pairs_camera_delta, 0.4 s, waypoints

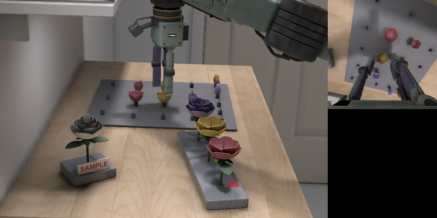R 3 -62 1256, -3 93 37, -27 -36 89, 41. Base. Camera 1327, 3 -93 -37

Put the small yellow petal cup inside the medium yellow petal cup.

position x=-1 y=+15 z=+6 | base forward=+0 left=+0 turn_left=+0.0
